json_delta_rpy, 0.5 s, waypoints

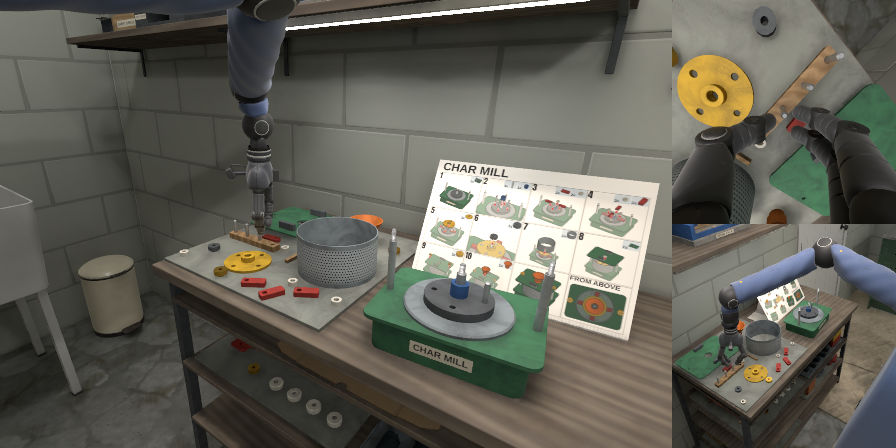R 823 103 76, 1 7 -100, 61 79 6, 20, tips 0 -22 177, 15 21 179, -15 20 178. Base. Camera 351 -758 433, 61 71 -35, 76 -65 1

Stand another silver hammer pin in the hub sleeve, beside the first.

{"arm": {"position": {"x": 0.8, "y": -0.3, "z": -14.1}, "rotation": {"roll": 0.0, "pitch": -0.1, "yaw": 0.0}, "thumb": {"thumb_x": 0.0, "thumb_y": 0.1, "thumb_z": 0.0}, "index": {"index_x": 0.0, "index_y": 0.1, "index_z": 0.0}, "middle": {"middle_x": 0.0, "middle_y": -0.6, "middle_z": -0.1}}}
